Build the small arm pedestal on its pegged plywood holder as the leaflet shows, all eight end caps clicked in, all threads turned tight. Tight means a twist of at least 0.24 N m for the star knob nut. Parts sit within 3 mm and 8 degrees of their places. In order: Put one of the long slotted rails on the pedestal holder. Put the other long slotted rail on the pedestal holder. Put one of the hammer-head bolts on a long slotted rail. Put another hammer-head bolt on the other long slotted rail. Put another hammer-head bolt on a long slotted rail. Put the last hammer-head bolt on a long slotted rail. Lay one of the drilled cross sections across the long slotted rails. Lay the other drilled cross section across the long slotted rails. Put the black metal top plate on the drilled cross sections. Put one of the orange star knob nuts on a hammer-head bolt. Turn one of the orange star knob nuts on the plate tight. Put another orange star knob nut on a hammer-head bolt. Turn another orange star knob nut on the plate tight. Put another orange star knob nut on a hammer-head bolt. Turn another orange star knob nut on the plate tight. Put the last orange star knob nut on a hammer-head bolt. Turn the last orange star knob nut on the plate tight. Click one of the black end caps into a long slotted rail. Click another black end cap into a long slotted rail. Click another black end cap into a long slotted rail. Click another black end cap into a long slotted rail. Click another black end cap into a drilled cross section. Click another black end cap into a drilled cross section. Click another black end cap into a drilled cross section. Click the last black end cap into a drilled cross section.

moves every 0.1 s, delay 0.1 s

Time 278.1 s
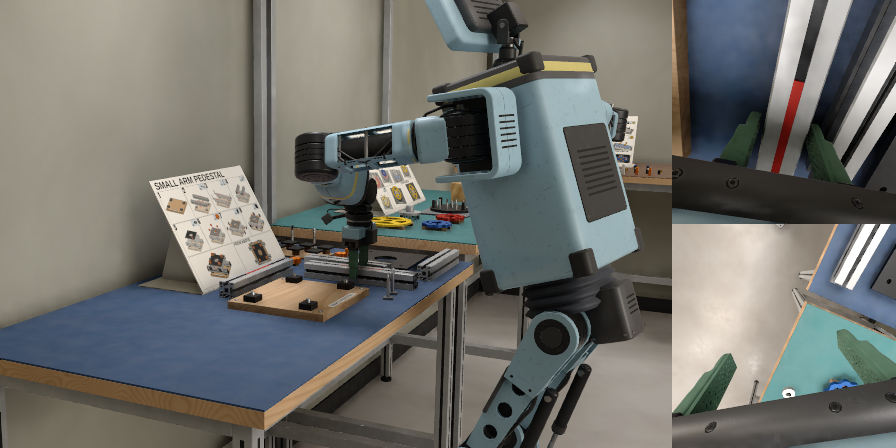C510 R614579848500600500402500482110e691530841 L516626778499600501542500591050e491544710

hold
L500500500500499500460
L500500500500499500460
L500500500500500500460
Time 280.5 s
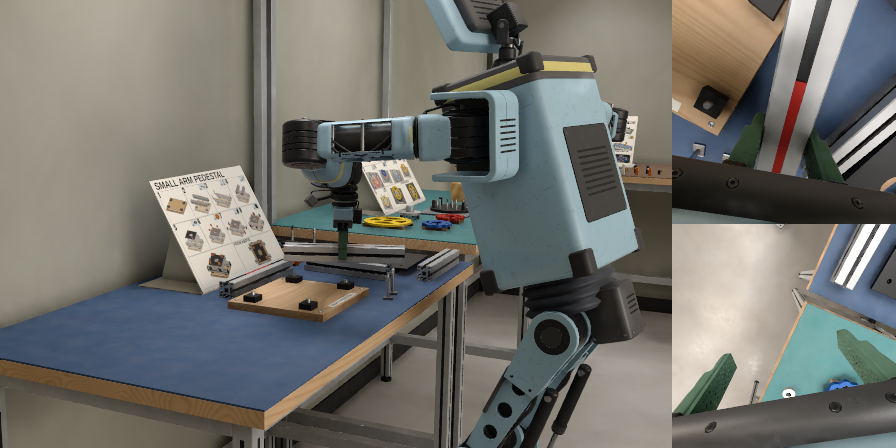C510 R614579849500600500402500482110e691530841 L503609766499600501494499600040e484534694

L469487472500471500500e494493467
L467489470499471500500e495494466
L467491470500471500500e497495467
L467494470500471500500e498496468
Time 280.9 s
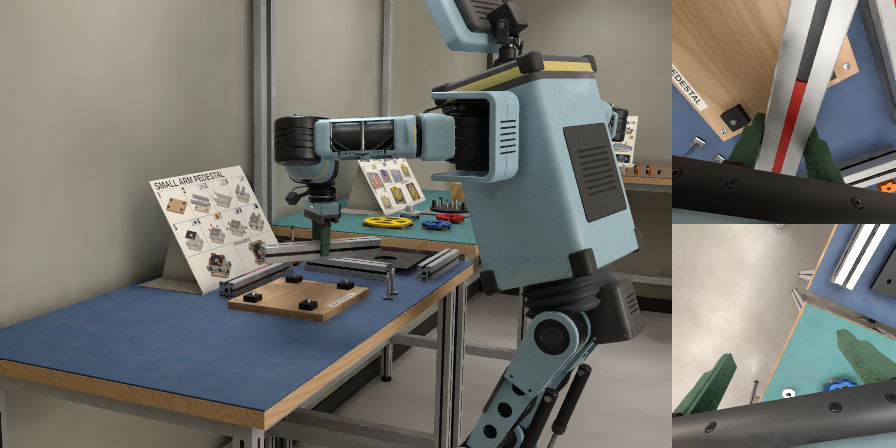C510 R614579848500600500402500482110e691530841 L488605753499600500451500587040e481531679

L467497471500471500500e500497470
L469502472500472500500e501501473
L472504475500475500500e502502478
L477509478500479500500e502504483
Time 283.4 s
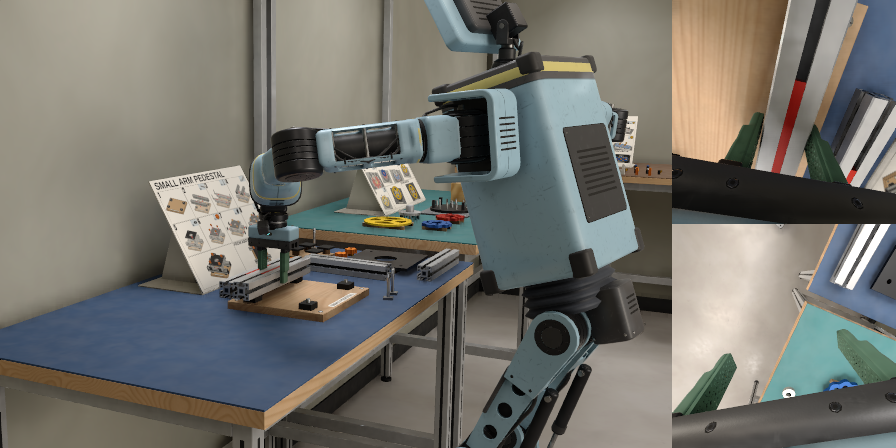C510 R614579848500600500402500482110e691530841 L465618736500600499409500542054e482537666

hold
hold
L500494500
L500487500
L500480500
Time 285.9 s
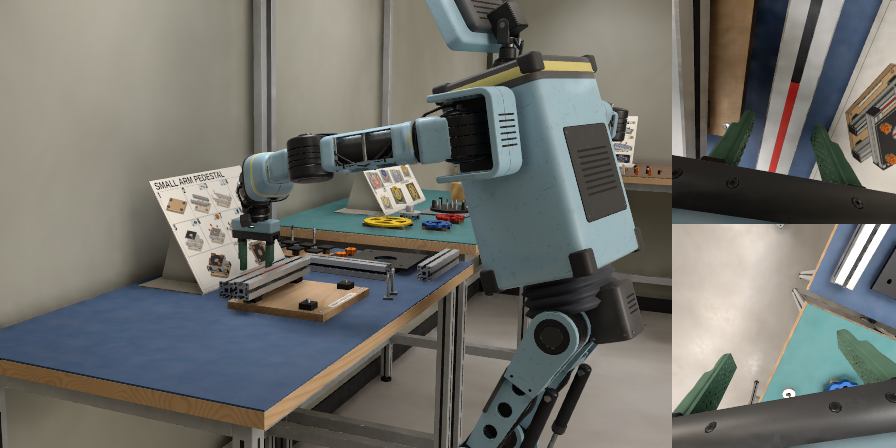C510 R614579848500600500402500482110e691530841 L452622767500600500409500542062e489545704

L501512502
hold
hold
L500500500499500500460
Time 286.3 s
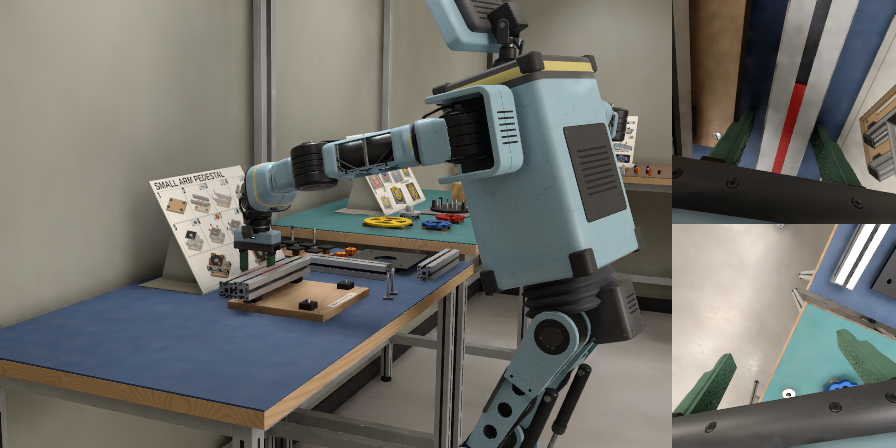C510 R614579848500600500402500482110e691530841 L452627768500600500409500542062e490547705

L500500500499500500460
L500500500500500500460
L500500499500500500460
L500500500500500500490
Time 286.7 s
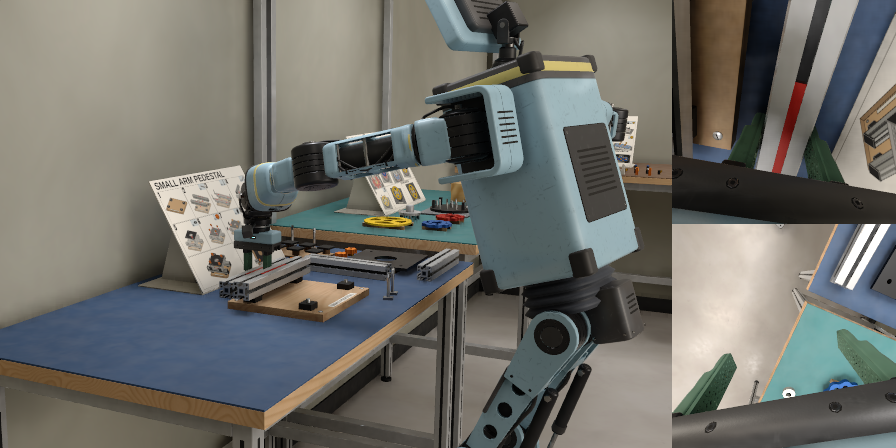C510 R614579848500600500402500482110e691530841 L452627768500600499409500542040e490547705

L500500500500500500490
L500500500500500500490
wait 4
L500496500
L500491500
L499484500
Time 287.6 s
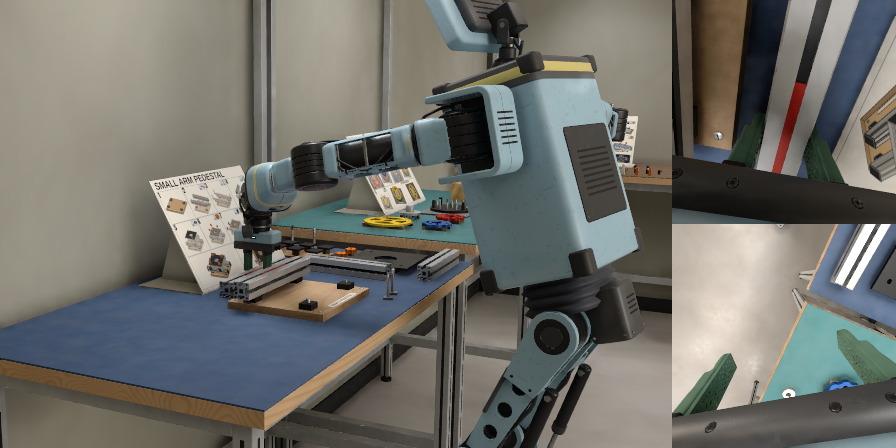C510 R614579848500600500402500482110e691530841 L452626768500600499409500542040e489547705

L500477500
L503464497e490477485
L508454492e487470477
L517457482e486472465
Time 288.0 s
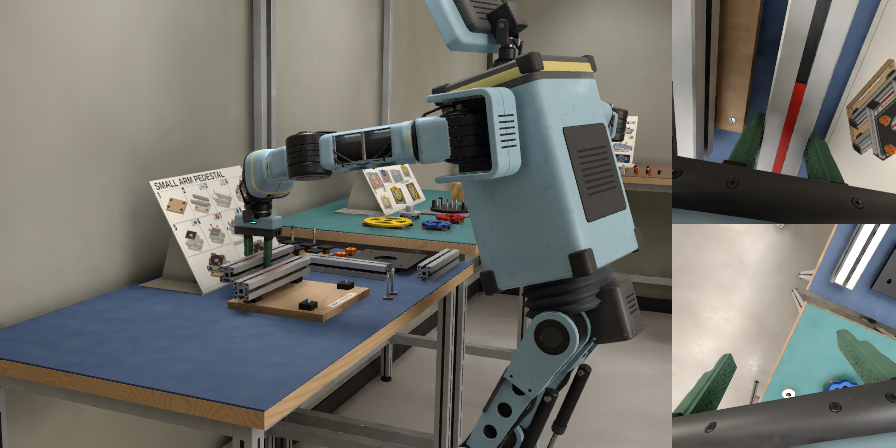C510 R614579849500600500402500482110e691530841 L454612766499600499409500542040e485538699

L525465472e488477457
L532475463e491482450
L538483458e495487447
L543496453e498494447
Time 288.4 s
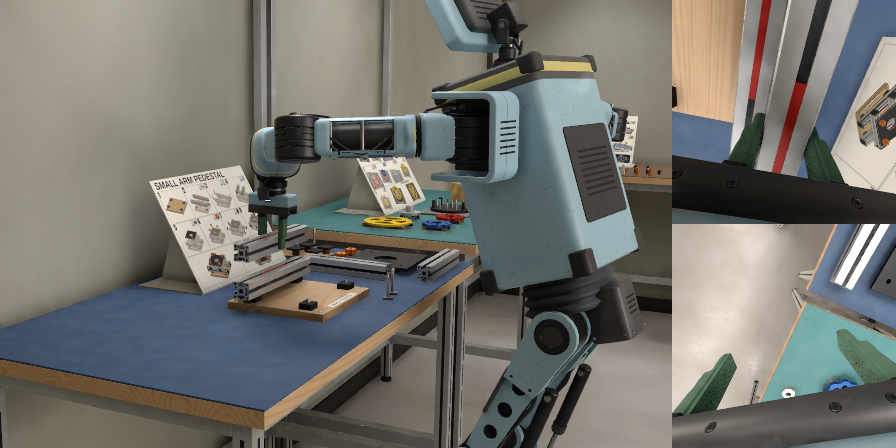C510 R614579848500600500402500482110e691530841 L467601751499600500409499542040e481530678

L543502452e502497449
L543510453500501498500e505502453
L541515455e507505457
L536522461500500499500e508509466
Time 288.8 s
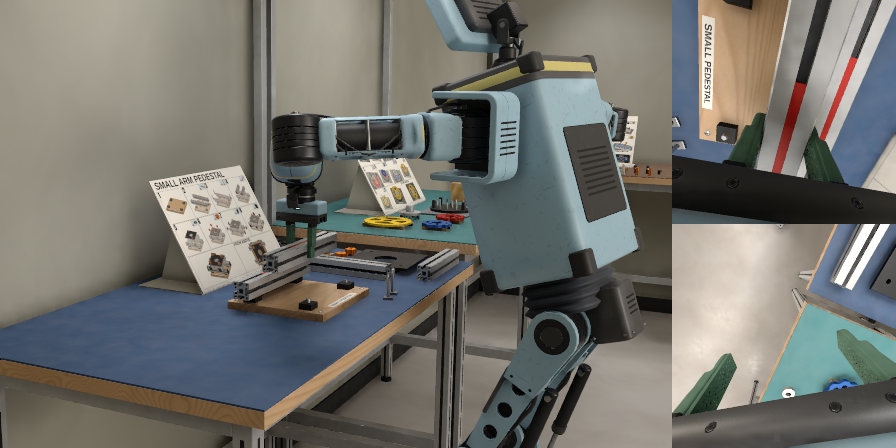C510 R614579848500600500402500482110e691530841 L487607729500600500409500543040e483531657

L528521472e507509476
L517515483e504506487
Le501503495
L501498499
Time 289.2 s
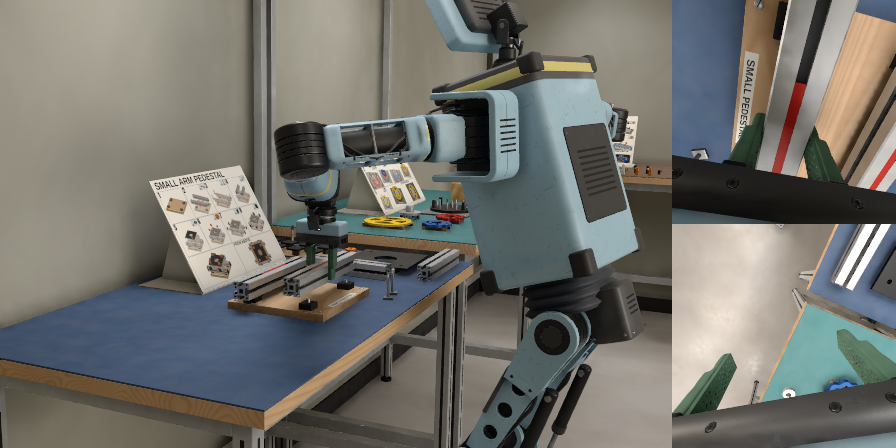C510 R614579848500600500402500482110e691530841 L493613723500600500409500542040e485534650

L500497500
hold
hold
L506503498
L511508495499499500500
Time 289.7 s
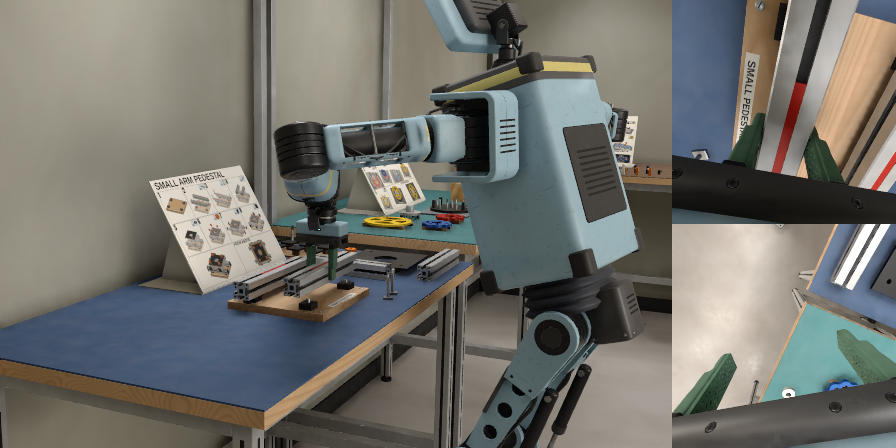C510 R614579848500600500402500482110e691530841 L494613722500600500409500542040e485534650

L509508496
L503504499
L500506500
L500508500
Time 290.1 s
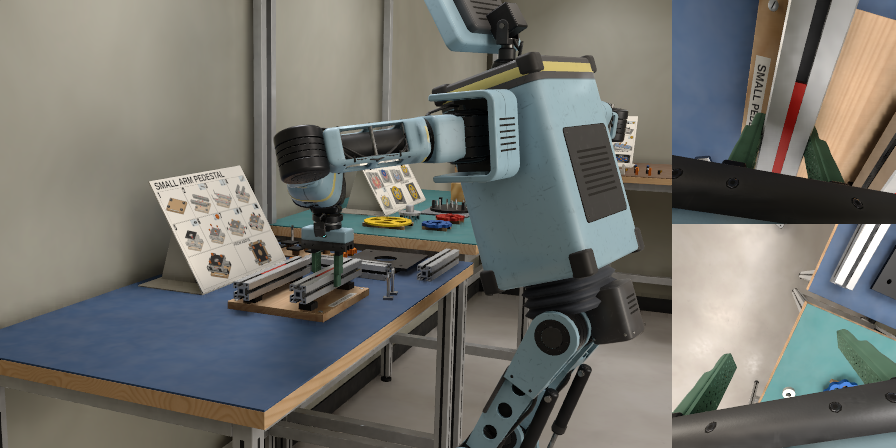C510 R614579848500600500402500482110e691530841 L496617721500600499409500542040e485536650

L500505500
L500500500
hold
L500500500500500500500
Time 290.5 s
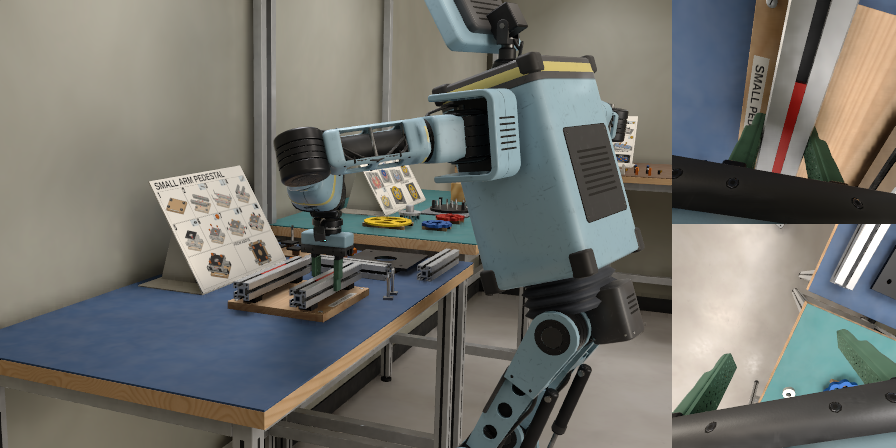C510 R614579848500600500402500482110e691530841 L496619721499600499409500542040e485536650

L500502500500500500514
hold
hold
hold
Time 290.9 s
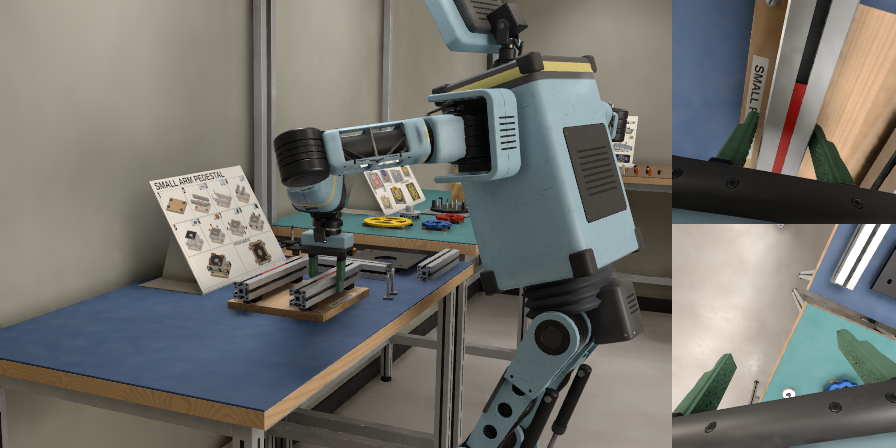C510 R614579848500600500402500482110e691530841 L496619721499600499409500542054e485537651

L500499499
L500494500
L500487500
L500480500
L501476501500501500482
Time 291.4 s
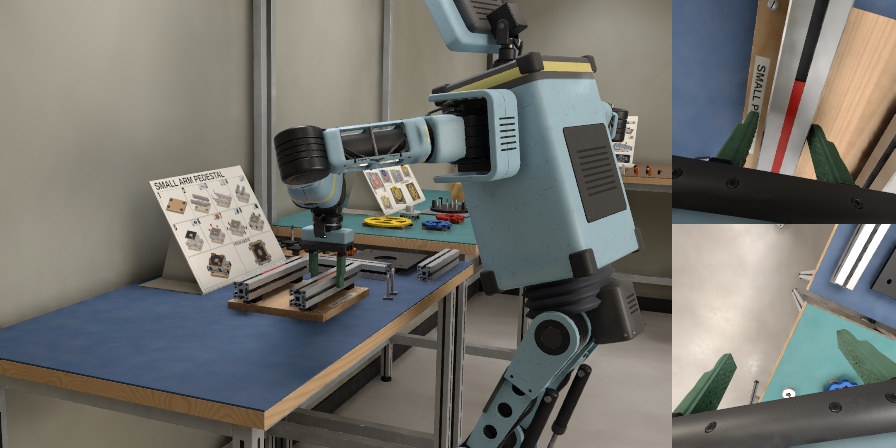C510 R614579848500600500402500482110e691530841 L496614721499600499409500542054e485535649

L508478505500505500500
L517481512500510500500e496490513
L529486521500514500500e492492528
L539490529500515500500
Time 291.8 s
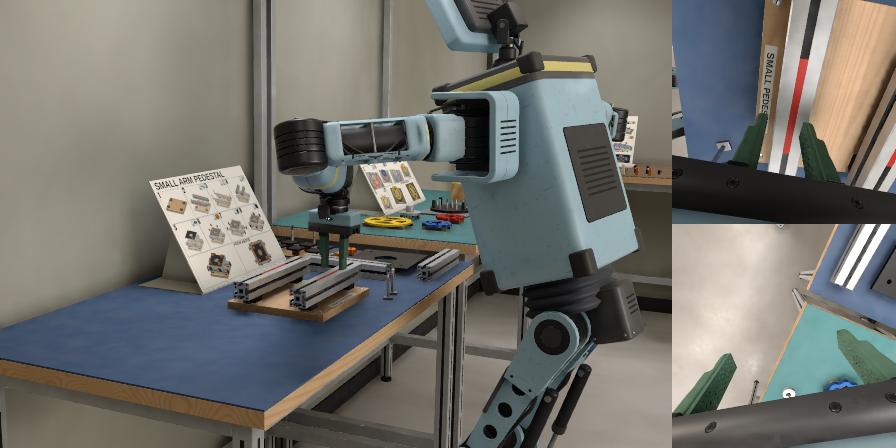C510 R614579848500600500402500482110e691530841 L506605728499600500417500556036e483531655

L545495532500514499500
L545496533500513499500
L545500532500512499500
L542503530501511500500e504504555
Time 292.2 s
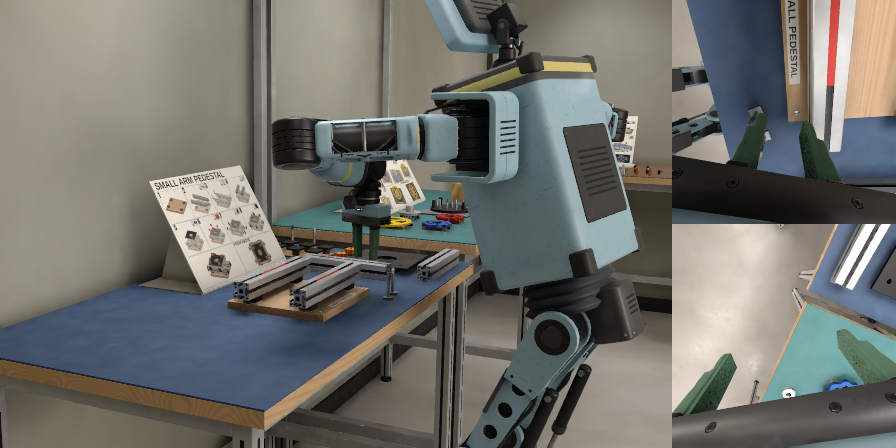C510 R614579848500600500402500482110e691530841 L523604741500600500428500570036e481533679

L536505525501509500500
L527506519500507499500
L514504510
hold
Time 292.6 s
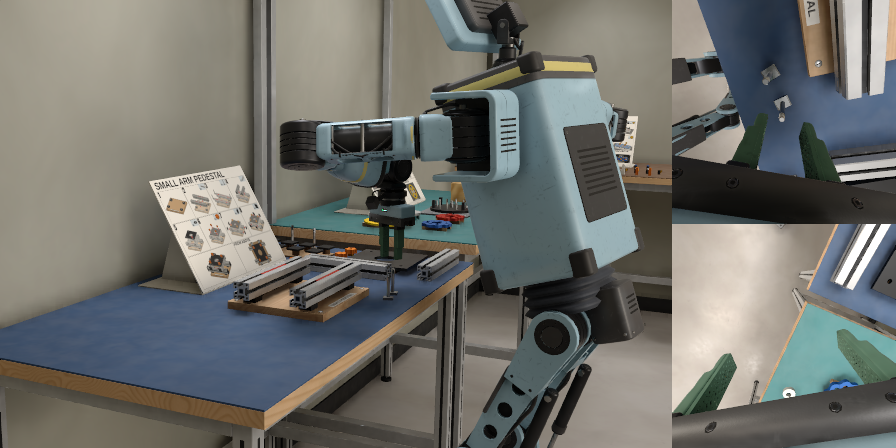C510 R614579849500600500402500482110e691530841 L535606749500600500436500577036e484535694

L500500500
hold
L500502500
L500510500500501501500
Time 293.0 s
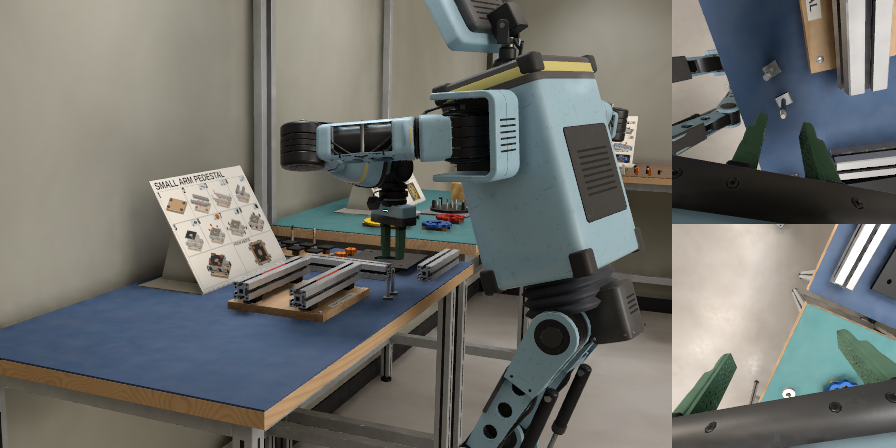C510 R614579848500600500402500482110e691530841 L535607749500600500436500577036e484535694

L501519499501502501500
L501523499
L500523500
L500522501
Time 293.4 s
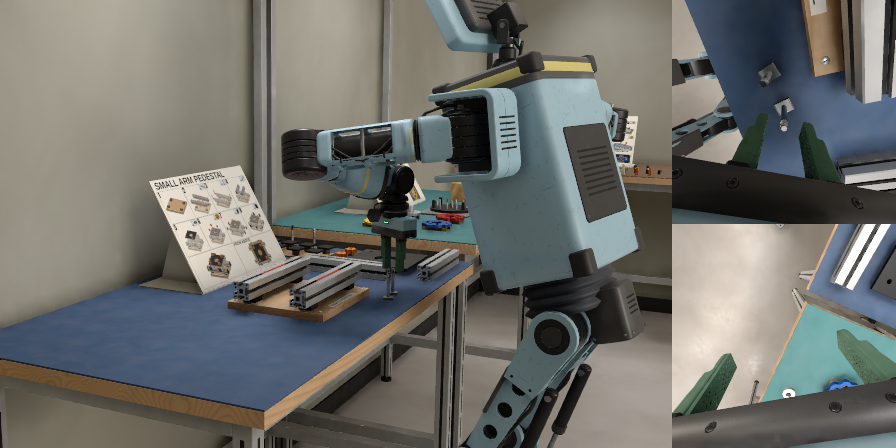C510 R614579848500600500402500482110e691530841 L536617749500600501437499578036e485541694

L500521500
L500512500
hold
L500500500
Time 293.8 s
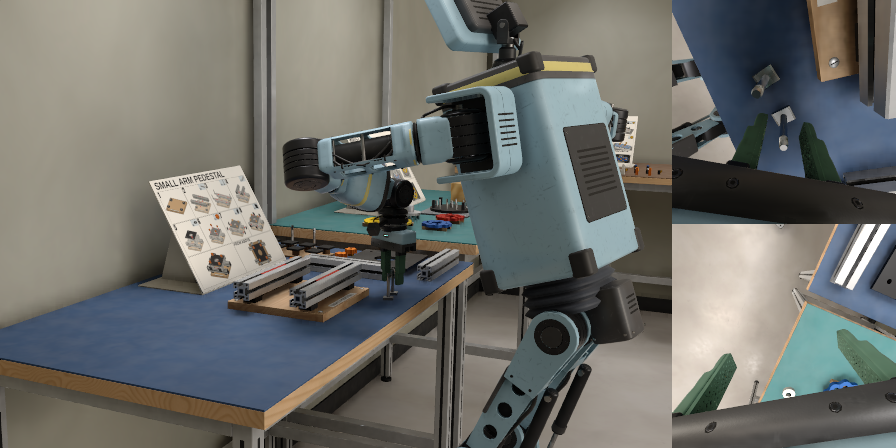C510 R614579848500600500402500482110e691530841 L536621749500600501437499578036e485545695

L500500499500500500464
hold
L500500500
hold
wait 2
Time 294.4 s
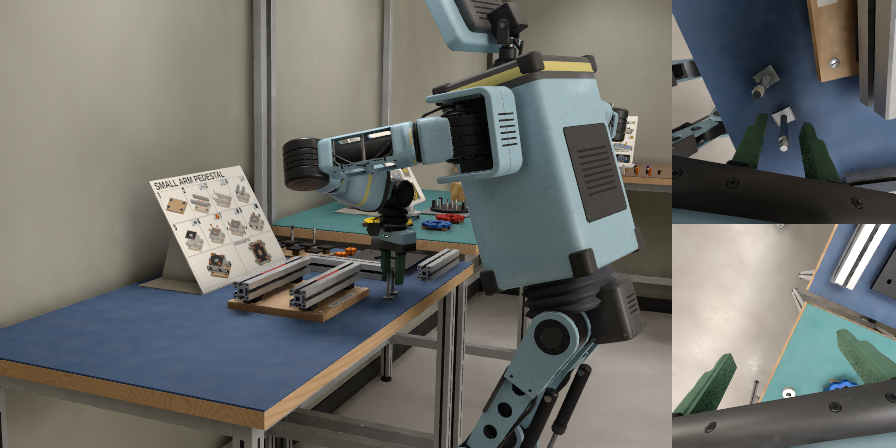C510 R614579848500600500402500482110e691530841 L536621749500600501437499578032e485545695

hold
hold
hold
hold
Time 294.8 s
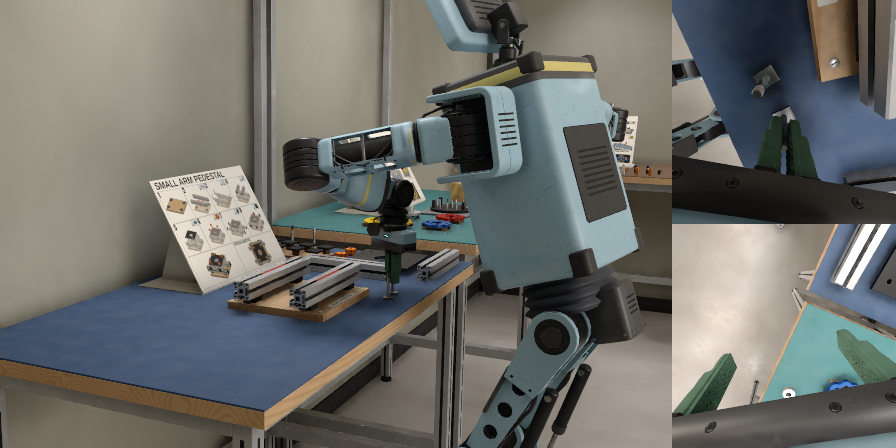C510 R614579848500600500402500482110e691530841 L536621749500600501437499578007e485545695

L500491500
L499479500500499500500e497485500
L495466498500494500500e495477495
L488459495499487500500
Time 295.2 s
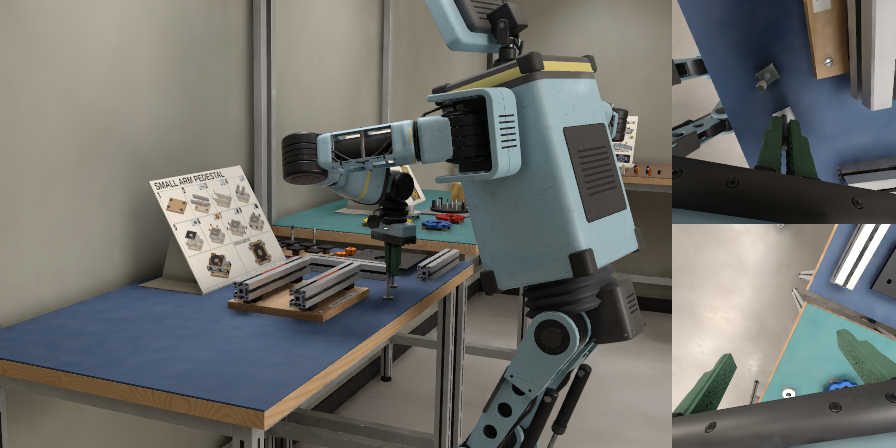C510 R614579848500600500402500482110e691530841 L535613749499600501434499575007e484539694

L475459486499478500500
L463465476500471500500
L456475467500471500500
L454483460499473500500
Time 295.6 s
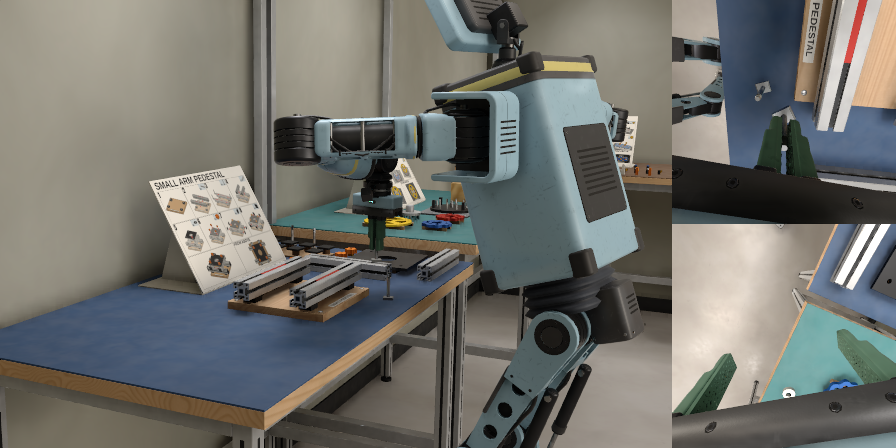C510 R614579848500600500402500482110e691530841 L520597739499600501411499545007e481530673

L456489457500476500500e508490433
L458493456500478500500e514493436
L459496453499479500500e519497437
L461499451499479500500e524501441
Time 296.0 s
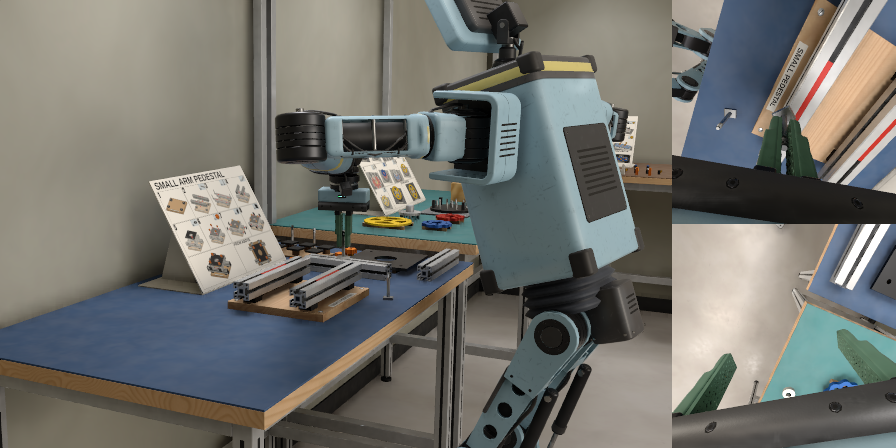C510 R614579848500600500402500482110e691530841 L501594719500600500401500511007e487527644

L462501450500480500500e528502445
L463502449500480501500e530500451
L466505448499478501500
L469507449500477500500
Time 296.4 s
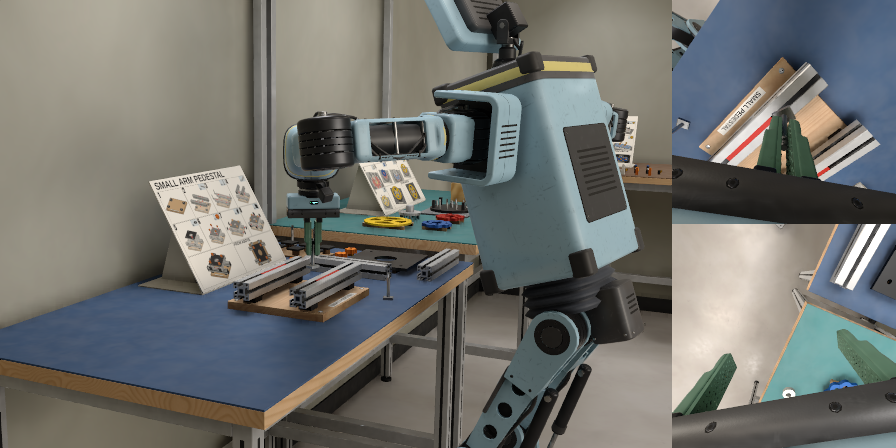C510 R614579848500600500402500482110e691530841 L483595693500600500403500474007e500528621

L474513453500475500500
L481518462499476500500
L492522481499481500500
L502522499500488501500
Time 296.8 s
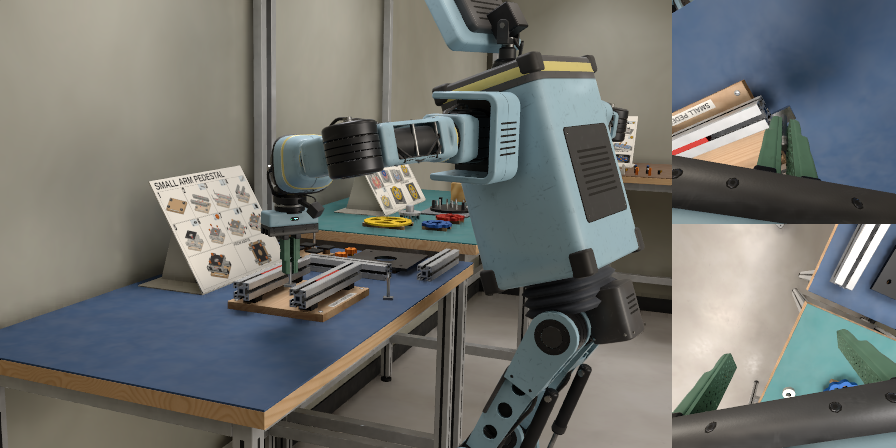C510 R614579848500600500402500482110e691530841 L477604680500600500416500445007e508530612

L505514504500494501500
hold
hold
hold
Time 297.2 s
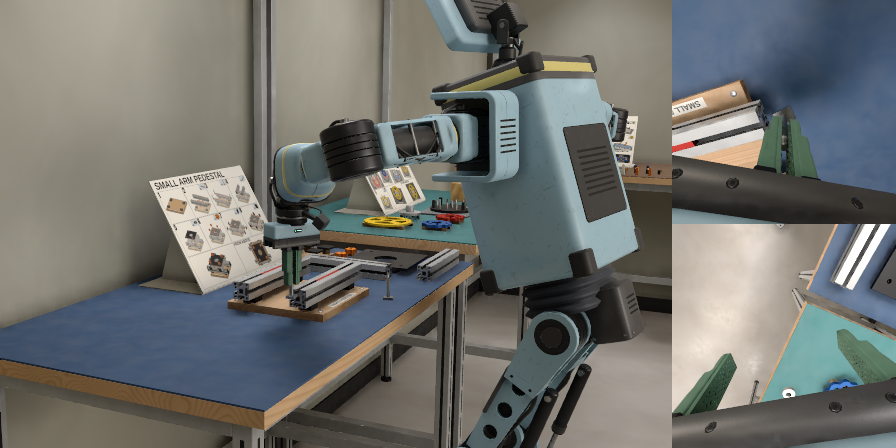C510 R614579848500600500402500482110e691530841 L478606681499600500418499443007e508530613

L502500506
L504500510
L504499508
L502499504
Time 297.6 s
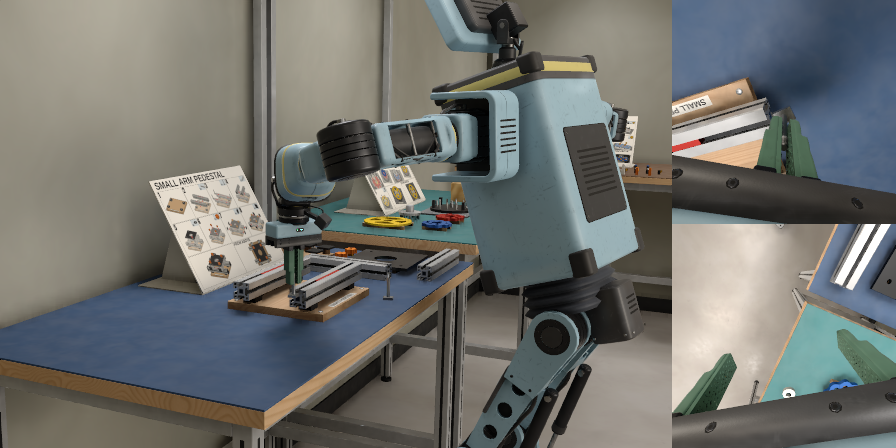C510 R614579849500600500402500482110e691530841 L479606684499600500418499443007e506530615

L501500503
L501500503
L502500502
L502500500
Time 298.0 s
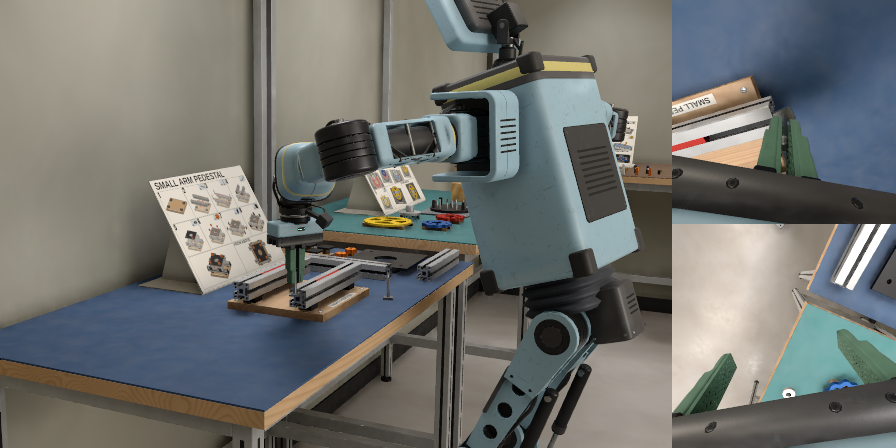C510 R614579848500600500402500482110e691530841 L480606685499600500418499443007e505530615

L502500499
L502500500
L501500501500503500500
L501500502500506499500
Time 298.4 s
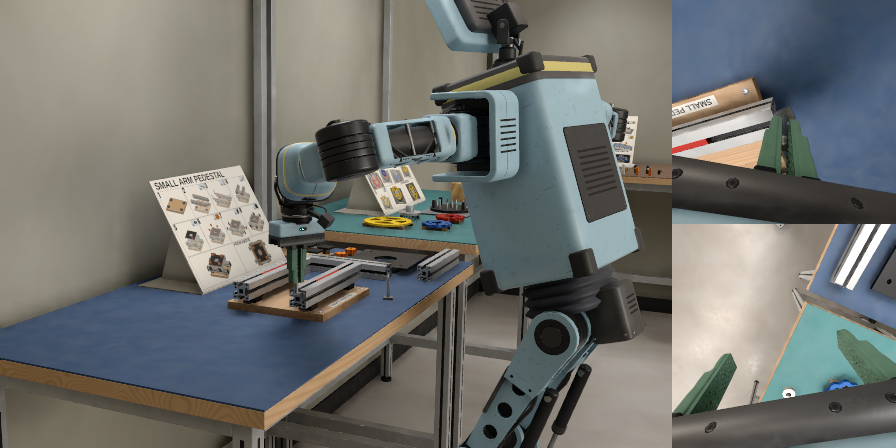C510 R614579848500600500402500482110e691530841 L480606685499600500417499444007e505530615

L500500503500508499500
L500500503500509500500
L500500502500506500500
L500500501500503500500
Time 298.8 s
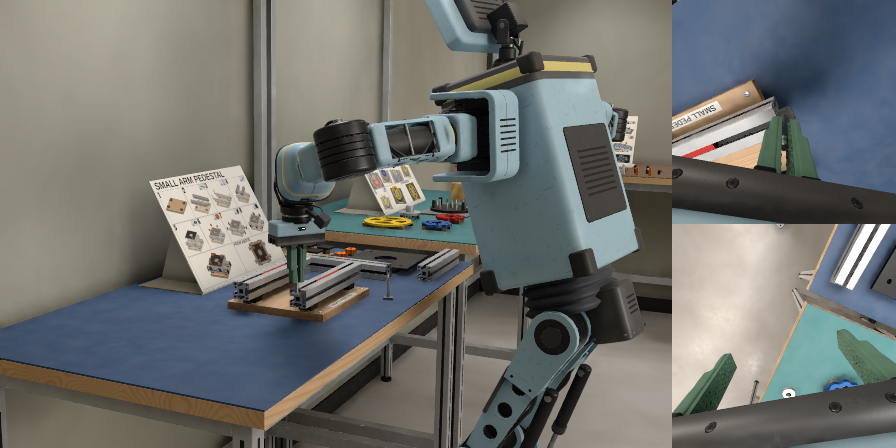C510 R614579848500600500402500482110e691530841 L480606686500600500411500454007e505530616

L500500500
hold
hold
L501500504500501500500
L503500508500503500500
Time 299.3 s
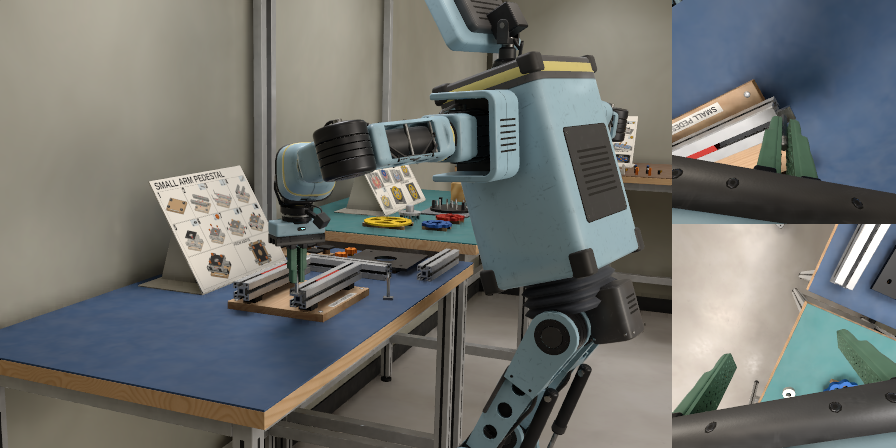C510 R614579848500600500402500482110e691530841 L481606687500600500411500455007e504530616

L506500515
L509500522500501500500
L511500525
L511500525e484498521
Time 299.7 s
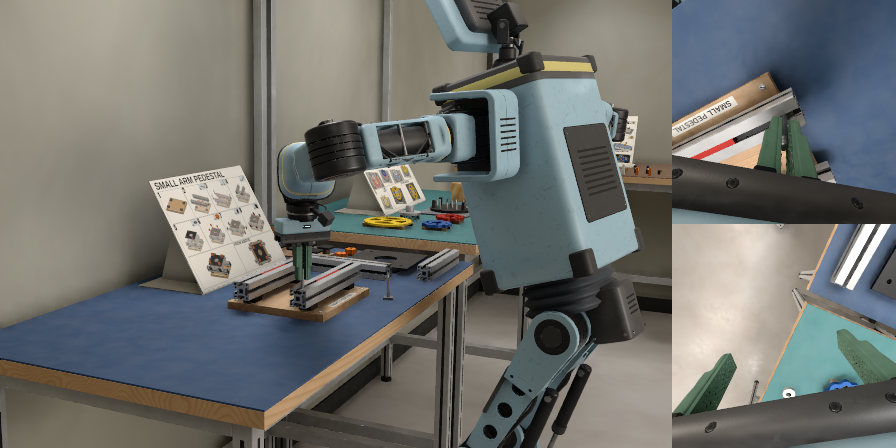C510 R614579848500600500402500482110e691530841 L484606695500600500410500457007e499531623

L511500524
L510500523
L508500518
L505500511
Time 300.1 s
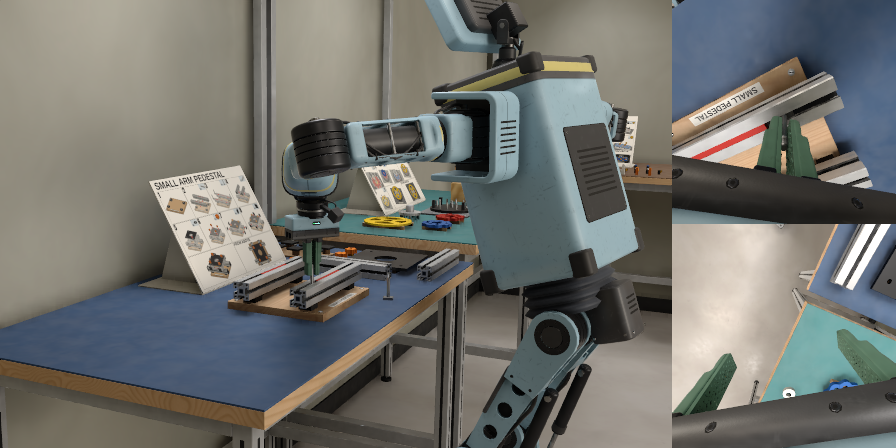C510 R614579848500600500402500482110e691530841 L489606705500600500410500457007e493531631

L502500505
hold
hold
hold
L500501501500500500515
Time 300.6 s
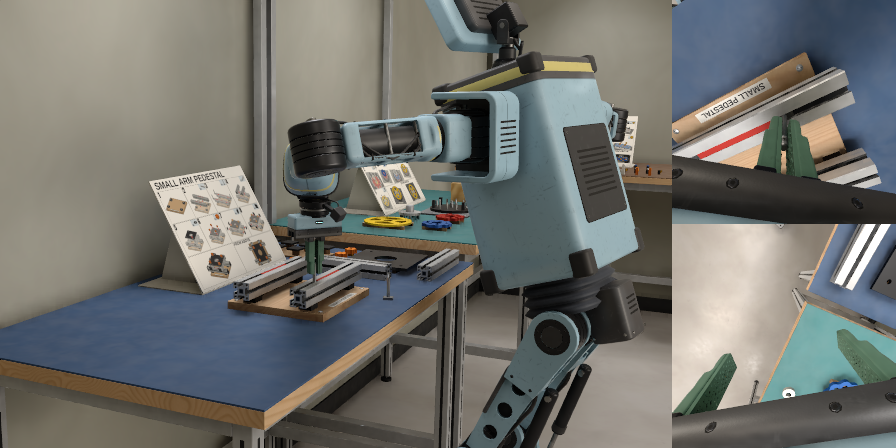C510 R614579848500600500402500482110e691530841 L489606706500600500410500457007e492531632

hold
L500500500
hold
L500496499
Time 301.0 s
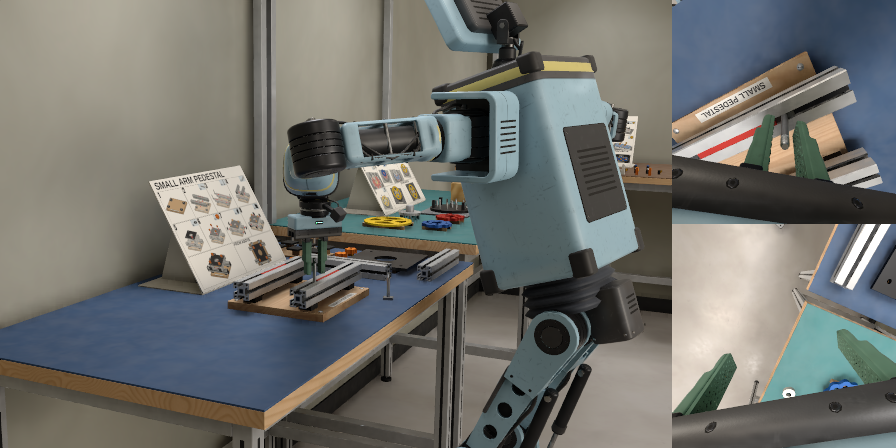C510 R614579848500600500402500482110e691530841 L489606706500600500410500457022e492531632

L500490500
L500482500
L500476500
L502474501500504500514
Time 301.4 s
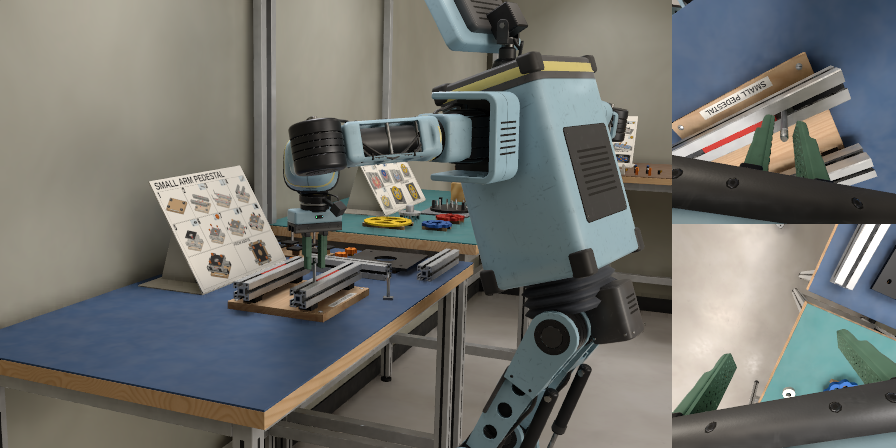C510 R614579848500600500402500482110e691530841 L489600706500600500410500457022e493529631

L506475504500510500500
L514482510500517500500
L523492518500523500500
L531503525500527500500e485498530
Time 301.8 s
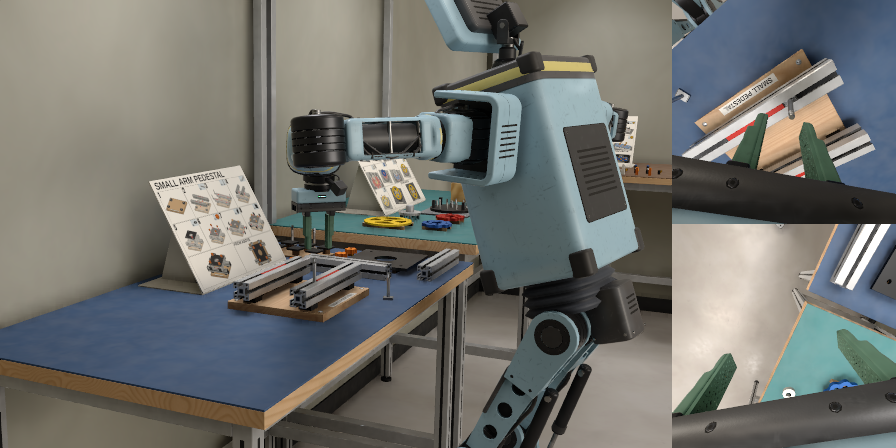C510 R614579848500600500402500482110e691530841 L494591709499600500403499475036e491527634

L538510531500528500500e481499542
L541514534500526499500e481503551
L542517534500524499500e483507555
L542517533500523500500
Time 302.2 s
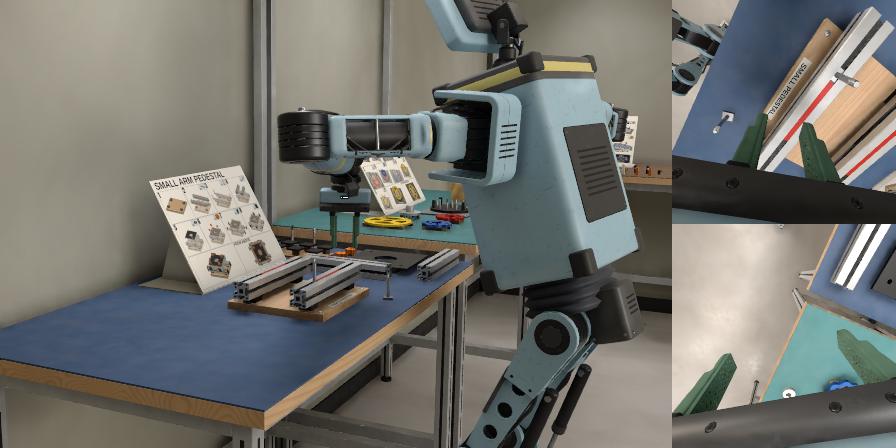C510 R614579848500600500402500482110e691530841 L510596723500600500401500516036e483528655

L543519531500524500500
L538518525501521499500
L531517516501514499500
L520512508500508500500
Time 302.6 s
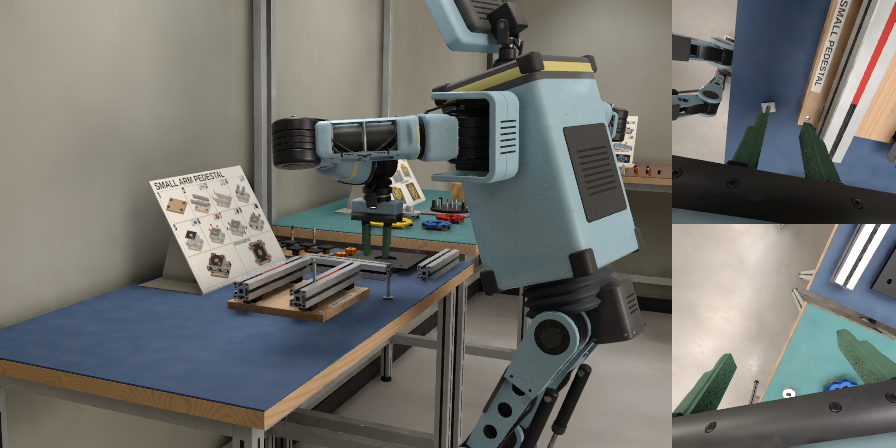C510 R614579849500600500402500482110e691530841 L528604736500600500412500547036e481534678

L509505503
L502500501
hold
hold
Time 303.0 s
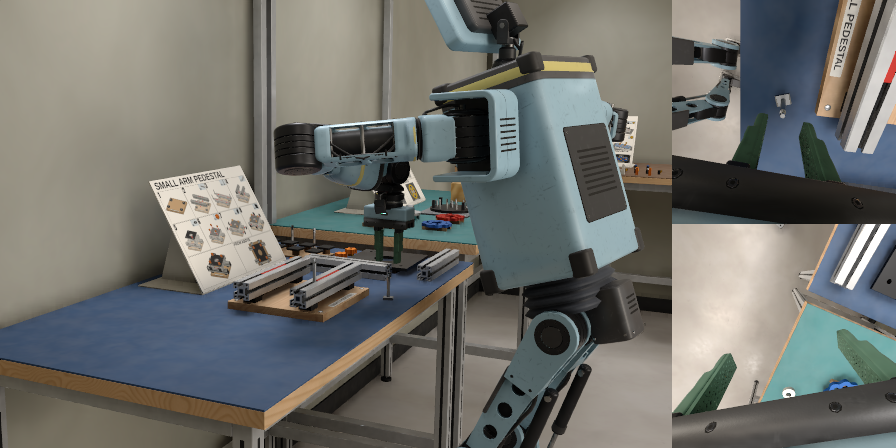C510 R614579848500600500402500482110e691530841 L532606737500600500414500551036e482536681

L500510500
L501520500
L501524500
L500524500e502511502
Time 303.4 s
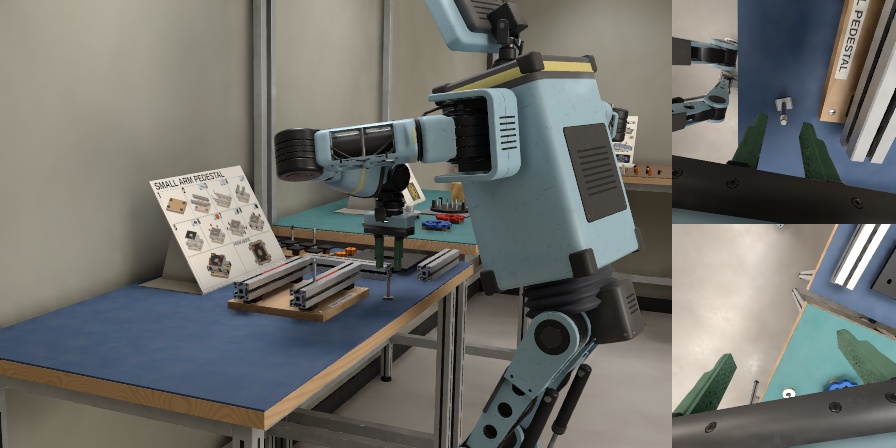C510 R614579848500600500402500482110e691530841 L532613737500600500414500551036e482540681

L500523499
L500521500
L500513500
L500504500501500500500
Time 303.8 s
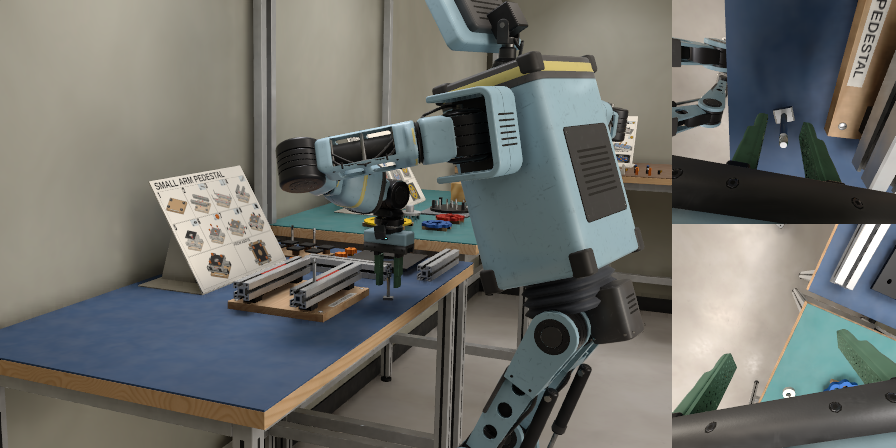C510 R614579848500600500402500482110e691530841 L532621737500600500414500551036e483544682

L500500500
L500499500500500500464
hold
L500500500
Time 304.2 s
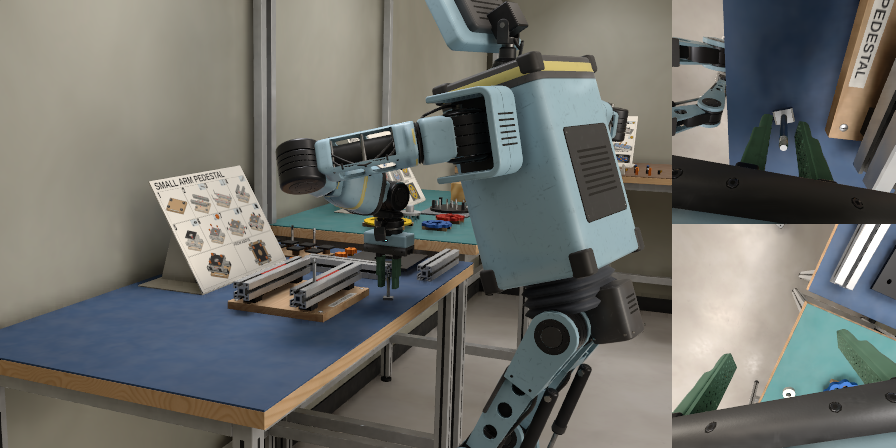C510 R614579848500600500402500482110e691530841 L532621737500600500414500551012e483544682

hold
hold
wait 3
L500491500
L498480499500498500500
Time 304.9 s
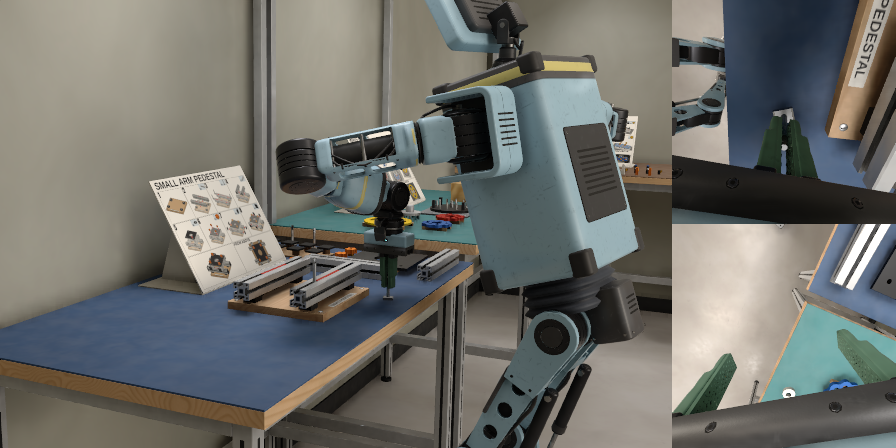C510 R614579848500600500402500482110e691530841 L532621737500600500414500551007e483544682

L489470496500489500500
L478464491500478500500
L466462485500472500500
L457464479499471500500e501474450
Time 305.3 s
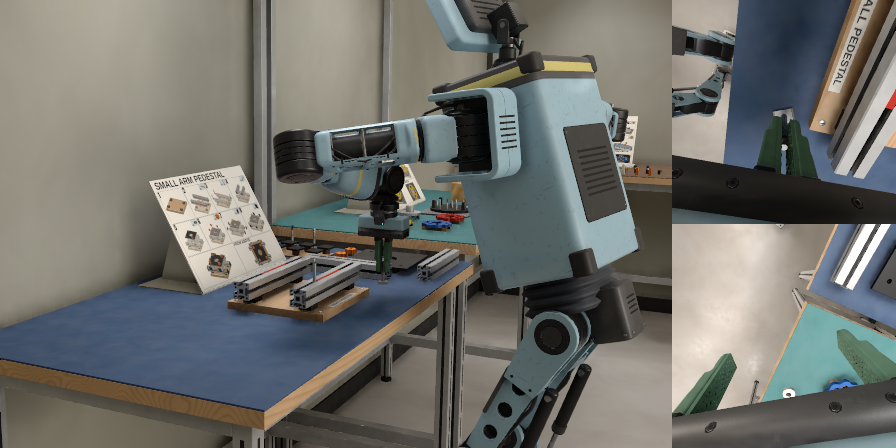C510 R614579849500600500402500482110e691530841 L525607734500600501405500530007e482535669

L453467476499473500500e506476448
L451469476500475500500e510481449
L450471475500477500500
L450473473500479500500
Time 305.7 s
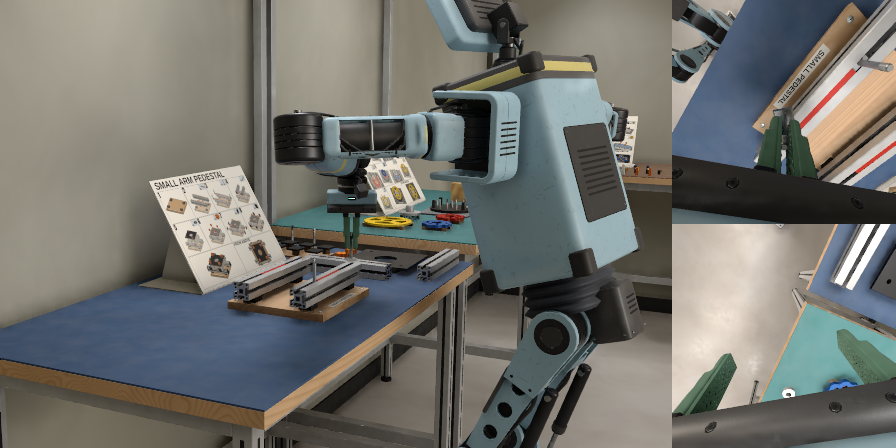C510 R614579848500600500402500482110e691530841 L504592724500600501400500490007e486527647

L448476472500479501500
L447481472499479501500
L446487472499479500500
L445495472500478500500
